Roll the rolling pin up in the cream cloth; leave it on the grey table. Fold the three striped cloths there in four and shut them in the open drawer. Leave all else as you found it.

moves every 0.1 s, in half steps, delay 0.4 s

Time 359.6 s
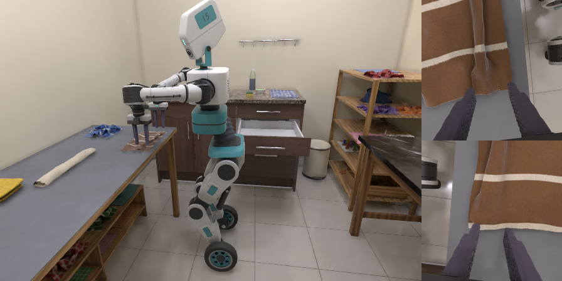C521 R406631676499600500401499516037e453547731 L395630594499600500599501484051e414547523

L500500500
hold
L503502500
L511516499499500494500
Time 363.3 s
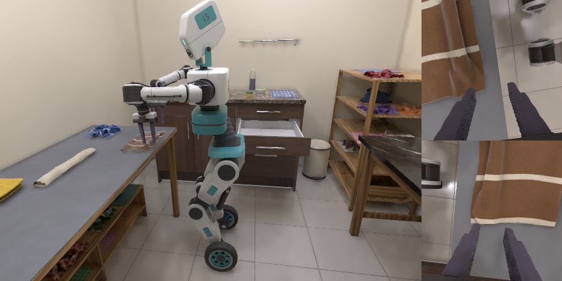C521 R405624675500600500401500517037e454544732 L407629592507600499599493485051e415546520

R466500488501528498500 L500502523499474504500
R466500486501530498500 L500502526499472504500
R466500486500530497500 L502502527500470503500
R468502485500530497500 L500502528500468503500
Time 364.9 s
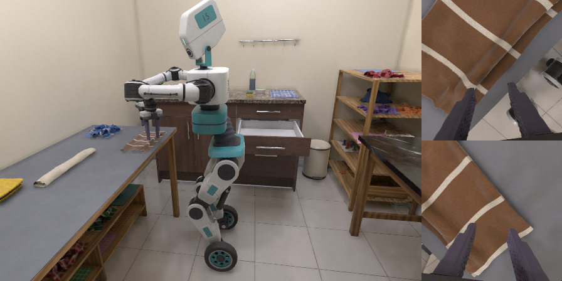C521 R383626661506600499447504585049e434544711 L407631615497600500572502569051e410546541

R481510462501530498500 L499502530503466502500e500494528
R483510464502528501500 L499502527503470502500e501498524
R486510463502526501500 L500502526503472502500e501502521
R486508466501526498500 L501500524503474502500e501504518
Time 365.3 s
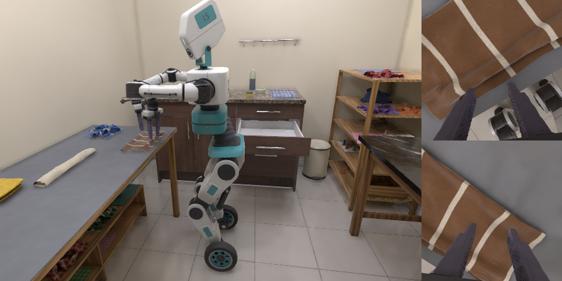C521 R379628652507600500469503595049e430546703 L407631622494600500551503586051e409547548

R488510467501524498500 L501502521503476502500
R490510471503520500500 L499504520503478502500
R489506476502518501500 L501500518503480502500
R491504480500516500500 L502500514502484501500
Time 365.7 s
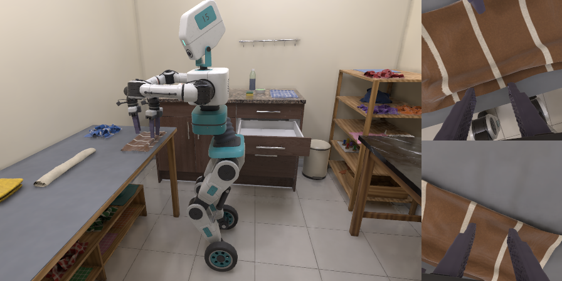C521 R375630644508600499489502599049e426548694 L407631628492600501529502596051e409546554

R492504484500512500500 L499502512502488501500
R496504492 L499502507
R500502497
L500498500500500500500
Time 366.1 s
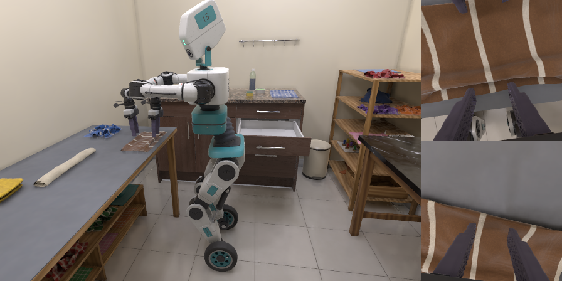C521 R373632639509600499504500600049e424549687 L407632632491600501515500599051e410547558

hold
hold
hold
R498512499500502500500 L500514500500502500500
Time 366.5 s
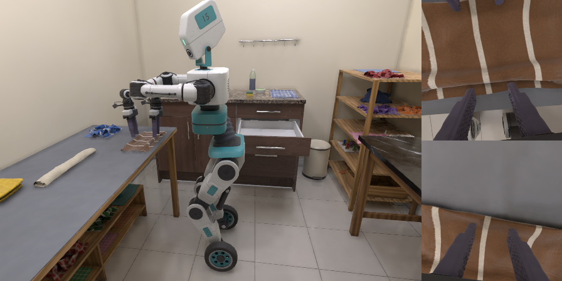C521 R372632636509600499509500600049e423550684 L407632633490599501509500600051e410548559

R498526496500504500500 L500528500500504500500
R497534495501506498500 L500534500499504502500
R497532495 L500532500499504502500
R500526497500502500500 L500526500
R500516500 L500518500
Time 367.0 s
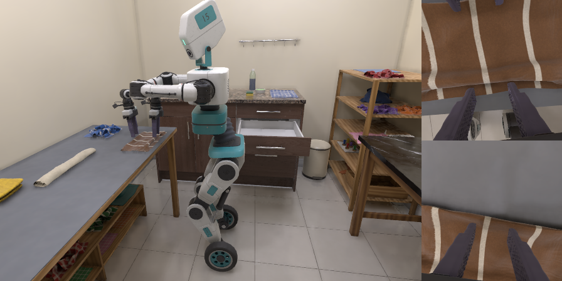C521 R372632637508600499509500600049e423551684 L407632633490599501510499600051e410548559

R502518501 L500514500
R503520502 L500510500
R502516504
hold
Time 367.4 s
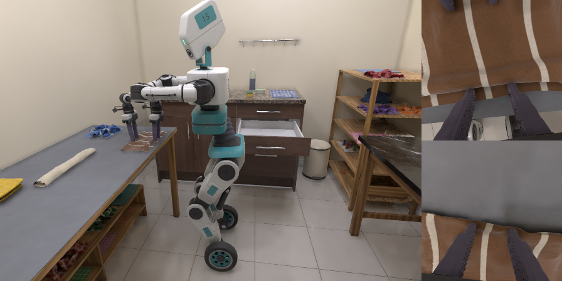C521 R372639635509600499512500599049e423554681 L407639633489599501512500599051e410552560

hold
hold
R503504500500500500500
hold
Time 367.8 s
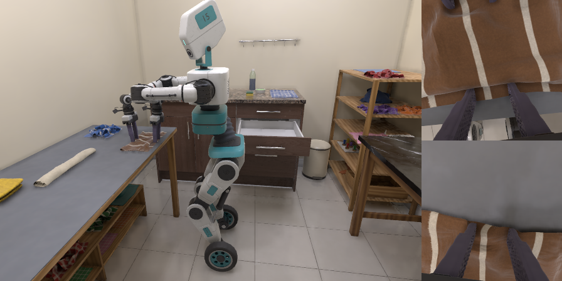C521 R371641636508600499513500599049e423555681 L407641633489599501512500599051e410553561

R502504501500500500496 L500504500500500500497
L500504500500500500497
hold
L500504500501500498497
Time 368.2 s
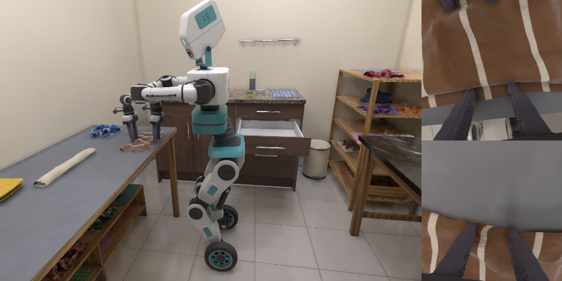C521 R372641635508600499513500599049e423555681 L407641633489599501512500599051e410553561

hold
L500504500500500500500
R502504501498500499493 L499504502500500500492
hold
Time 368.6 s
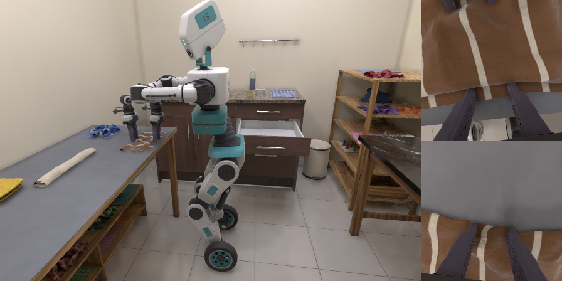C521 R372641635508600499513500599046e423555681 L407641633489599501513500599049e410553561

L498504499
R501504498501500498492 L498504499500500500492
hold
hold
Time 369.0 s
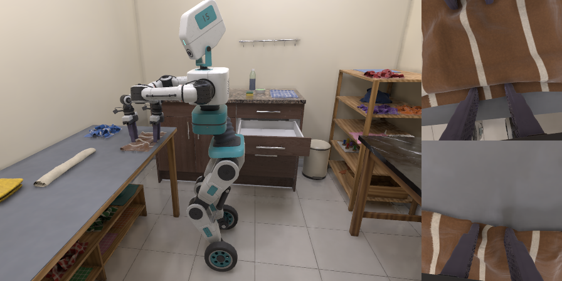C521 R372641636508600499513500599039e423555682 L407641633490599501513500599041e410553561

hold
R501504498498498499492 L499504502502500501490
hold
R503504500500500500500 L498504499500500500503
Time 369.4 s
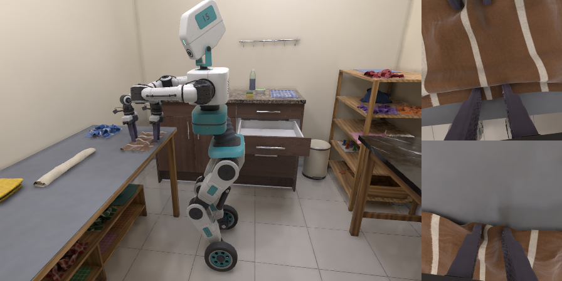C521 R372641636509600500513499599031e423555681 L407641633490599501513500599033e410553561

hold
R500504500500500500492 L498504499500500500493
hold
L498504499500500500490
